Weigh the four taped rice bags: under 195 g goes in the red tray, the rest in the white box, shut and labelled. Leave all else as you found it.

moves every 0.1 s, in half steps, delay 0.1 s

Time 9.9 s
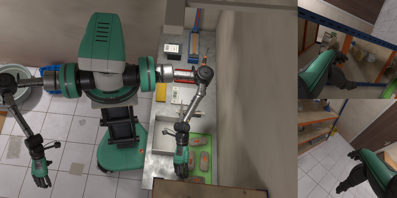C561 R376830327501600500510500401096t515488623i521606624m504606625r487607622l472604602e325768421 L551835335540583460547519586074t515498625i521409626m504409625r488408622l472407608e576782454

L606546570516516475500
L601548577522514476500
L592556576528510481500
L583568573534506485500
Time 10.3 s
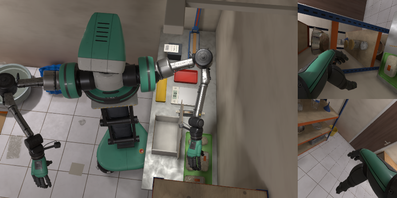C561 R376830327501600500510500401096t515488623i521606624m504606625r487607622l472604602e325768421 L572844350549579464559500581074t515498625i521409626m504409625r488408622l472407608e570759457

L567582565537498492500
L553592557537490502500
L538604554534478515500
L527608552530466523500
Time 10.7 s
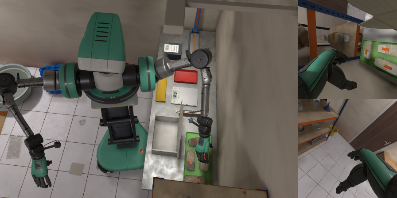C561 R376830327500600500510500401096t515488623i521606624m504606625r487607622l472604602e326768421 L585861364552584485557479580074t515498625i521409626m504409625r488408622l472407608e564749438

L517604555520456533500
L511590557511452537500
L507572562501450542500e516542478
L503556563494450542500e523538507
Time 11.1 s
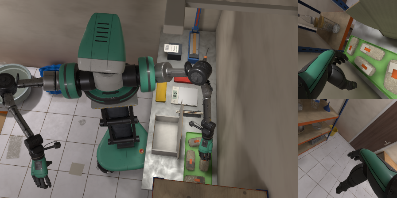C561 R376830327500600500510500401096t515488623i521606624m504606625r487607622l472604602e325768421 L587881376532594509536479591074t515498625i521409626m504409625r488408622l472407608e564756426

L501540564487450540500e531536534
L499532568485448536500e533530553
L498520570484448532500
L498512570485450526500
